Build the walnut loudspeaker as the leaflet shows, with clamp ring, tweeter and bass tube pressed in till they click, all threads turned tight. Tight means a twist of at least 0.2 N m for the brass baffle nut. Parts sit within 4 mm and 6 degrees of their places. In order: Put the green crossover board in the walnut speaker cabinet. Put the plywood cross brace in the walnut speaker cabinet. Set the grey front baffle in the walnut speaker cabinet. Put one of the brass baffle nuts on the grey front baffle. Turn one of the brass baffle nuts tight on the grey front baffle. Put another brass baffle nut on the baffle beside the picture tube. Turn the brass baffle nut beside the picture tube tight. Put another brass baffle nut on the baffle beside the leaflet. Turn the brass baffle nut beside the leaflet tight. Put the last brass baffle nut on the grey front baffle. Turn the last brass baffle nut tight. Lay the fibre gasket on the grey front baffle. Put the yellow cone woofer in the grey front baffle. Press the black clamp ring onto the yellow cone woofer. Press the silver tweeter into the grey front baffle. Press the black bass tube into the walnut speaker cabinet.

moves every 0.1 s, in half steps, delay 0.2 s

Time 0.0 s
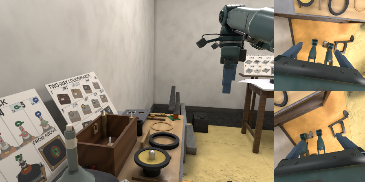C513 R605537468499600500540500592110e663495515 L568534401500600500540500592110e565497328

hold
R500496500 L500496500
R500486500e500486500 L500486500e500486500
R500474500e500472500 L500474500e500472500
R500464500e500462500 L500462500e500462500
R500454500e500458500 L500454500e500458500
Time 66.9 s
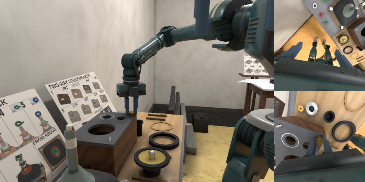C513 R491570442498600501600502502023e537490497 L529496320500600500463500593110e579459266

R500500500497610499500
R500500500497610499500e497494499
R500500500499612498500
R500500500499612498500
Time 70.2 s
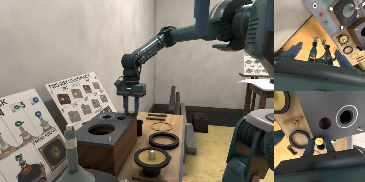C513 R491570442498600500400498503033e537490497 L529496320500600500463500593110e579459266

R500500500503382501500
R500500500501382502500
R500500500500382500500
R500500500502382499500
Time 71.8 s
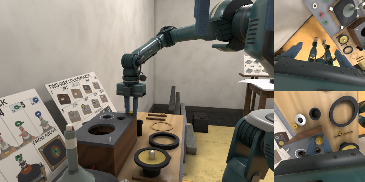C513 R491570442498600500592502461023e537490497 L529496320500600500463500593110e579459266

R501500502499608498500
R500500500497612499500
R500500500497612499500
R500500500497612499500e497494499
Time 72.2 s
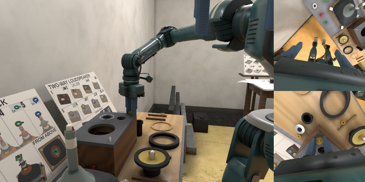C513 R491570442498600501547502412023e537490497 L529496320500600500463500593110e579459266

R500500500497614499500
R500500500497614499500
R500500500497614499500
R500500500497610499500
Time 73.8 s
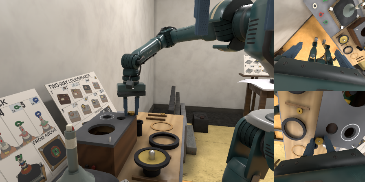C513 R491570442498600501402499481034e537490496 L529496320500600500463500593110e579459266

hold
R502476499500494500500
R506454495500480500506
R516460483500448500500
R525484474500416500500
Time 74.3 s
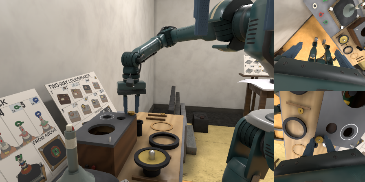C513 R492565442498600501403498475038e538489497 L529496320500600500463500593110e579459266

R528504471500402500500
R527516469502398499500
R529522468502398499500e482508486
R529528468500396500500e483504488
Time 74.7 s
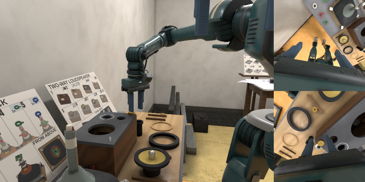C513 R498565434499600501451500413040e537490496 L529496320500600500463500593110e579459266

R527532469498396501500
R529536468500398500500
R530542470500400500500
R530546470499400498500
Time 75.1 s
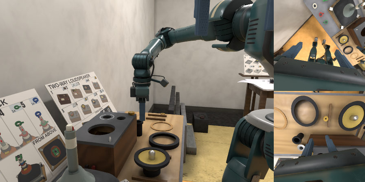C513 R504573427499600501527501404040e532493493 L529496320500600500463500593110e579459266

R530550470499400498500
R527556469498402501500e475522472
R523560473498414501500
R517558480498432501500
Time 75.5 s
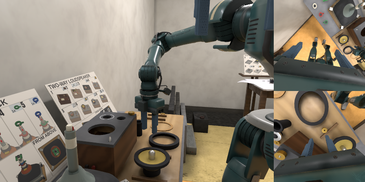C513 R510583421500600500581500441040e527498488 L529496320500600500463500593110e579459266

R512548488500458500500
R506532495500482500500
R502516499
hold
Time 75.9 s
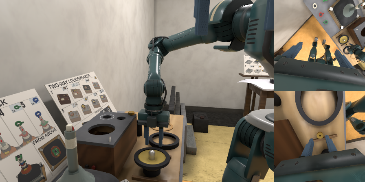C513 R512594418500600500596500473040e524503483 L529496320500600500463500593110e579459266

hold
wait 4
R498498501
hold
hold
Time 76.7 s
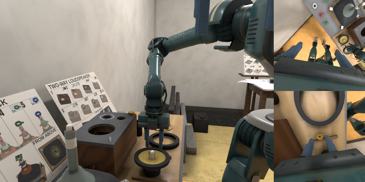C513 R512594418500600500596500473040e524503483 L529496320500600500463500593110e579459266

hold
R502512499
R504526500
R503528501
R500522500
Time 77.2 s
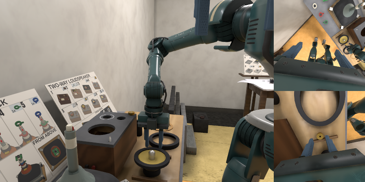C513 R513597418500600500596500473040e524504482 L529496320500600500463500593110e579459266

R500516500
R500512500
hold
hold
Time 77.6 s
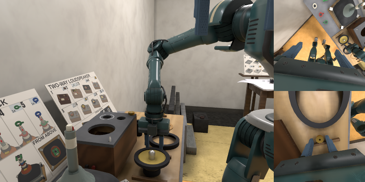C513 R513600418500600500596500473040e524506481 L529496320500600500463500593110e579459266

hold
R500502500500500500460
hold
R500500500
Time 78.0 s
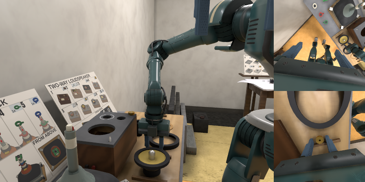C513 R513601418500600500596500473038e524506481 L529496320500600500463500593110e579459266

hold
hold
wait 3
R500482500
R500458500500498500500
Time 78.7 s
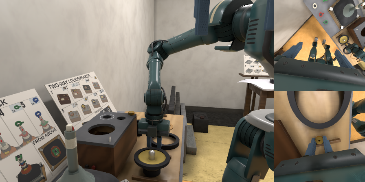C513 R513601418500600500596500473024e524506481 L529496320500600500463500593110e579459266

R496432500500494500500
R487410495500488500500
R476402492500478500500e499458512
R464404486500466500500e492460502
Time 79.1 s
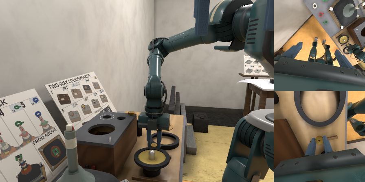C513 R511587418499600500597500477024e525500485 L529496320500600500463500593110e579459266

R447412479500452500500e483468488
R434424475500440500500e476474478
R421436472500430500500
R415450468501422502500
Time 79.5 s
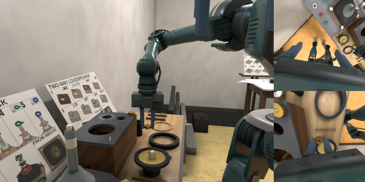C513 R502569414500600500600501506024e522493483 L530496320500600500463500593110e579459266

R406462464501416502500
R401470462499410503500
R401482462499410503500
R401490462499410503500
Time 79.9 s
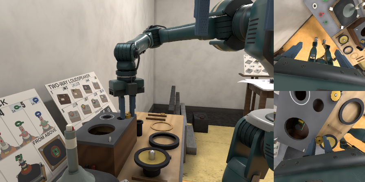C513 R483559407500600500579500562024e514490472 L529496320500600500463500593110e579459266

R401496462502408504500
R401502462502410504500
R413508467500420504500
R427510474499434503500
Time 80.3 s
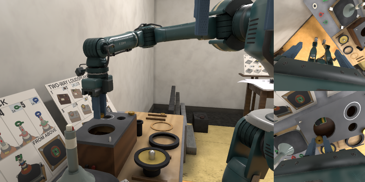C513 R458557398500600501513499599024e506491455 L529496320500600500463500593110e579459266

R448508481501454502500
R468506489502470504500
R485504496
R496502500498496501500
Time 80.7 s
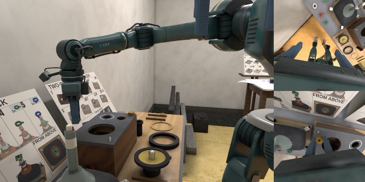C513 R447558394499600501476499597024e504492442 L529496320500600500463500593110e579459266

hold
R500502500500500500500
hold
R500500500
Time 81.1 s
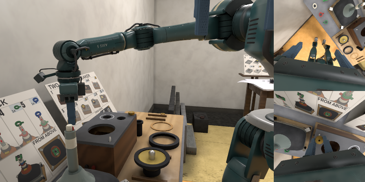C513 R446559394498600500474499597024e504492442 L529496321500600500463500593110e579459266

hold
hold
R500514500500480500500
R501528502502460499500
R501532502502466499500
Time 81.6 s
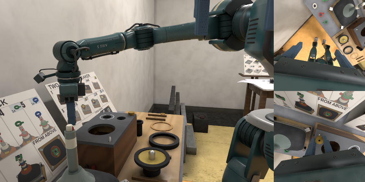C513 R446559394498600500472499596024e504493441 L529496320500600500463500593110e579459266

R500530500500480500500
R500526500500490500500
R500522500
R500518500
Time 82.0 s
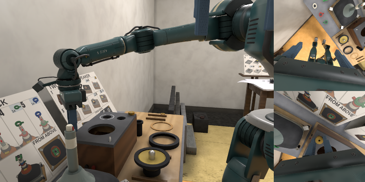C513 R446567394499600501451499587024e504496440 L529496320500600500463500593110e579459266

R498516501
R498508501
hold
hold
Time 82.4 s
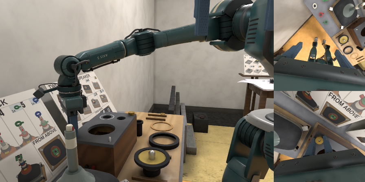C513 R447569394499600501451499587024e504497439 L530496320500600500463500593110e579459266

R498504501500550500500
R500502500500600500500
R500502500500618500500
R500502500498618501500e496494500
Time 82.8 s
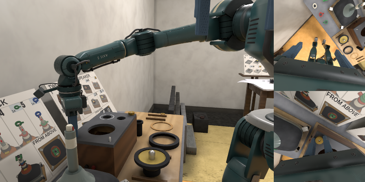C513 R447569394499600501485499599024e504497439 L530496320500600500463500593110e579459266

R498502501498618501500
R498502501500620500500
R498502501500620500500
R498502501498618501500
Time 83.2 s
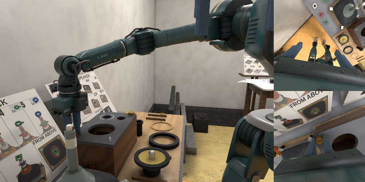C513 R446569394499600501559499580024e504497438 L530496320500600500463500593110e579459266

R498502501498616501500
R498502501500618500500
R498502501500618500500
R498502501500616500500
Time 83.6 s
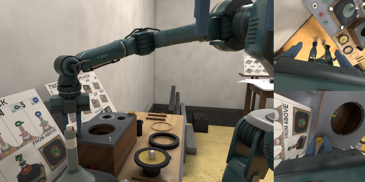C513 R446569394499600501600501503024e504497438 L530496320500600500463500593110e579459266

R498502501500616500500
R498502501498618501500
R498502501498618501500
R498502501500618500500
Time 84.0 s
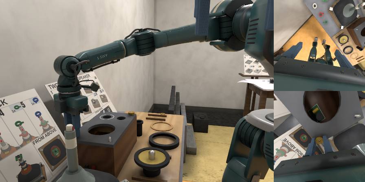C513 R446569394499600501565501424024e504497439 L530496320500600500463500593110e579459266

R500502500500618500500
R500502500498616501500
R500502500498618501500
R500502500497618499500
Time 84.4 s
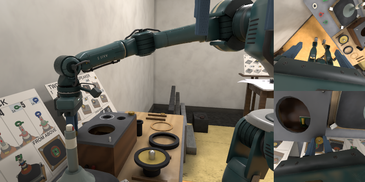C513 R446569394499600501481501402024e504498439 L530496320500600500463500593110e579459266

R500502500499616498500
R500502500500616500500
R500502500500618500500
R500502500498620501500
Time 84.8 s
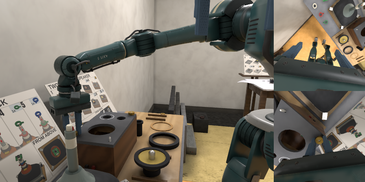C513 R446569394499600501412500453024e504498439 L530496320500600500463500593110e579459266

R500502500498618501500
R500502500500608500500
R500502500500568500500
R500502500500524500500
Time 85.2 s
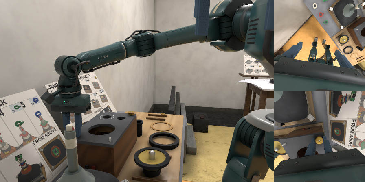C513 R446569394499600501412498548024e504499439 L530496320500600500463500593110e579459266

hold
hold
R500502500500500500510
R500502500500500500509
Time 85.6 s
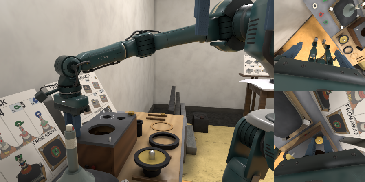C513 R446569394499600501418498557024e504499439 L530496320500600500463500593110e579459266

hold
hold
R500498500500474500500
R499498498500428500500
